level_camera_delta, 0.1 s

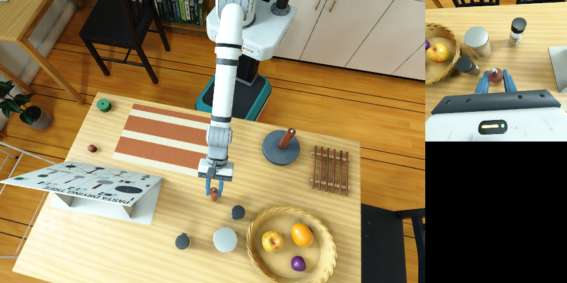R -11 829 148, -9 77 -63, -99 0 14, 29. Base. Camera 1719, -2 93 38, 100 2 0

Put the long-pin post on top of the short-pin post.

R504469505500500500471
